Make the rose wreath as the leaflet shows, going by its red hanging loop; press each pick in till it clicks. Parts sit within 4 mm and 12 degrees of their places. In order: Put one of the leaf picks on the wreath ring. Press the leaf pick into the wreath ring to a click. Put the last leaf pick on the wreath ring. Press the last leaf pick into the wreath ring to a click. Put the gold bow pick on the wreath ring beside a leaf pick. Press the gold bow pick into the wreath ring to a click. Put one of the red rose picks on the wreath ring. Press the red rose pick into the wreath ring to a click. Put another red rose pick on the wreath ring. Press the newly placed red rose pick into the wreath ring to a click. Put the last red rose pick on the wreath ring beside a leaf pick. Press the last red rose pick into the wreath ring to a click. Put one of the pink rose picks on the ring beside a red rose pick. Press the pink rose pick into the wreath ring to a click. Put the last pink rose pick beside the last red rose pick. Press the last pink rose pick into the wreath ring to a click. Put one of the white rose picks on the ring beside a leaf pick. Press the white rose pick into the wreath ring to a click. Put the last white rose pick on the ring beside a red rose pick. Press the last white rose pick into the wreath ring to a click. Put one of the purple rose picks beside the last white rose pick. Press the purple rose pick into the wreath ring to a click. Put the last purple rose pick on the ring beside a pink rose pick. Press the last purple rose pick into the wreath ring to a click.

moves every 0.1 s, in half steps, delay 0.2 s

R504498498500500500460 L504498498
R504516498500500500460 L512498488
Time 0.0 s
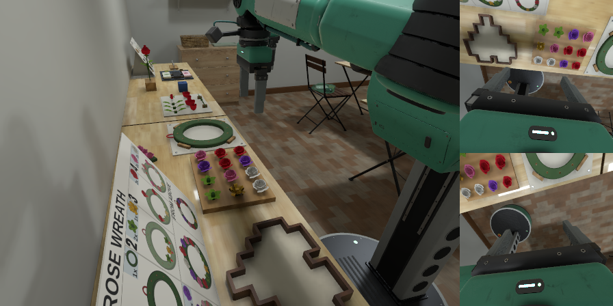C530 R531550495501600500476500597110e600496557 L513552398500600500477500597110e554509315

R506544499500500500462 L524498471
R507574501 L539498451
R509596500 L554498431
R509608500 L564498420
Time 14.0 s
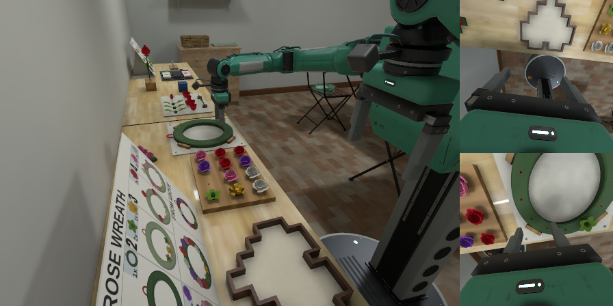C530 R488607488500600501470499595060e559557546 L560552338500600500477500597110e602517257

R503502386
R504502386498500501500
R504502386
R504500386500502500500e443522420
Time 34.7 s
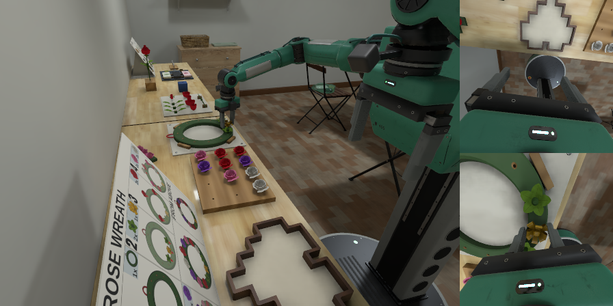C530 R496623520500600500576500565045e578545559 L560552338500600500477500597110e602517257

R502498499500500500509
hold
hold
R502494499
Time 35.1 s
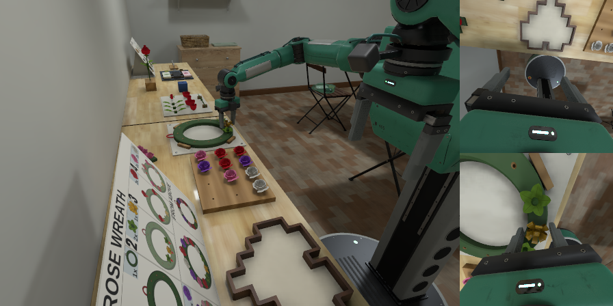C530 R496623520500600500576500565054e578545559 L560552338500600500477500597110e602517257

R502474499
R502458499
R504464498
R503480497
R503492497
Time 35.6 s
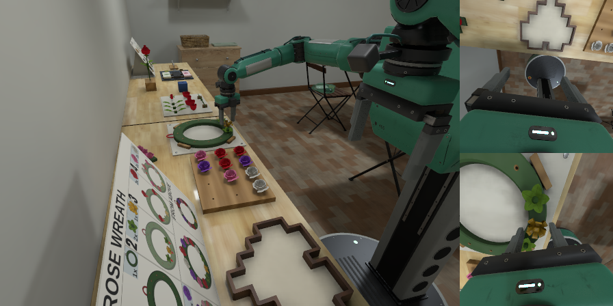C530 R496618520500600500576500565054e578544559 L560552338500600500477500597110e602517257

R504496498
hold
R502498499500500500460
R502498499500500500460
R502498499500500500460
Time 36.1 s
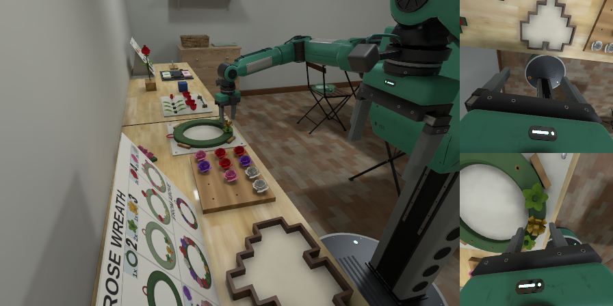C530 R496617520500600500576500565054e579543560 L560552338500600500477500597110e602517257

R502496499500500500473
hold
hold
R504504498
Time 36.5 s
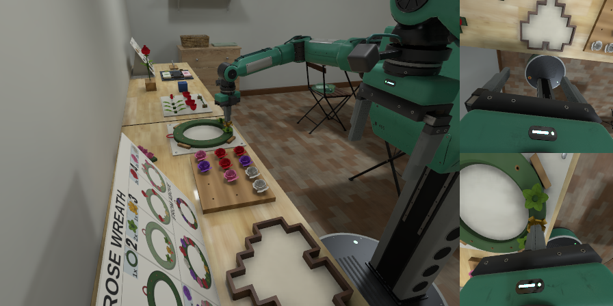C530 R496617520500600500576500565000e579543560 L560552338500600500477500597110e602517257

R504512498
R502520499
R502528499
R502534499
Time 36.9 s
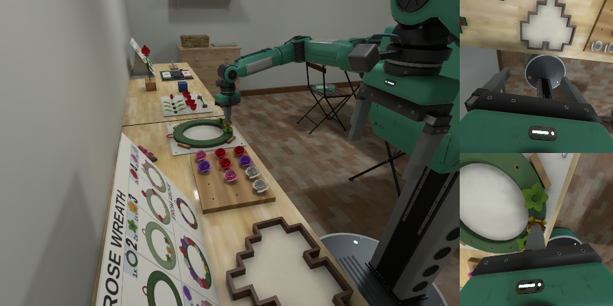C530 R496617520500600500576500565000e579544560 L560552338500600500477500597110e602517257

R502534499
hold
hold
hold
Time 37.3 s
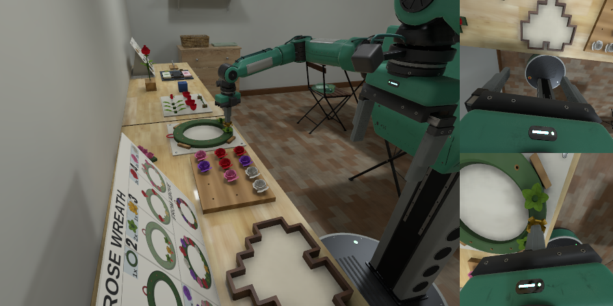C530 R496618520500600500576500565000e578544559 L561552337500600500477500597110e602517257

R502510499500498500500
R503486497500492500540
R504454485500482500540
R510428469500472500540
R519444441500468500531
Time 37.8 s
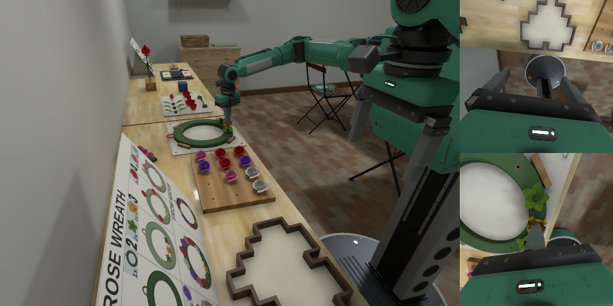C530 R496616519500600500573500568012e579543560 L560552338501600500477500597110e602517257

R522476415500468500500
R521498402500468500500
R520502400500466500500
R522504404500466500500
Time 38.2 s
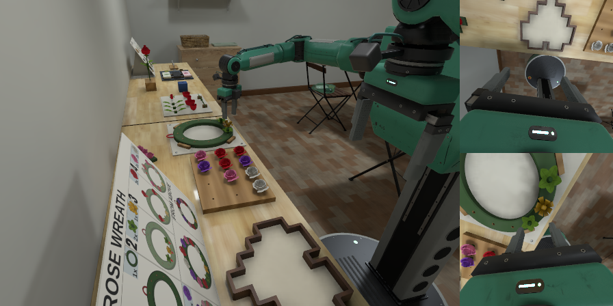C530 R499607505500600500555500583054e575545558 L560552338500600500477500597110e602517257

R524504403500468500500
R524504403500468500500
R521502402500468500500
R522502404500468500500e445528457
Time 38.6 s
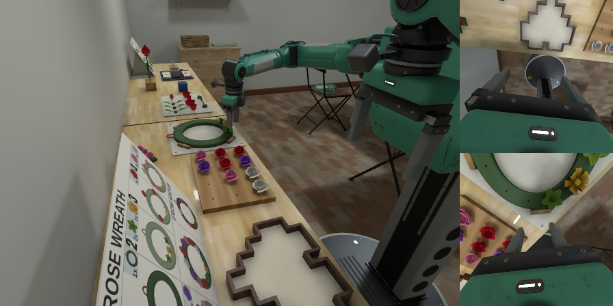C530 R504608484500600500533500594054e565552552 L560552338500600500477500597110e602517257

R522504408500468500500e447524456
R517502426500472500500
R513502448500480500500
R509498472498490501500
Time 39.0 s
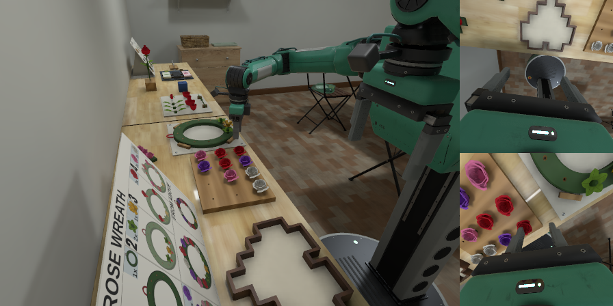C530 R508609464500600501509499600054e555557543 L560552338500600500477500597110e602517257

hold
hold
hold
hold
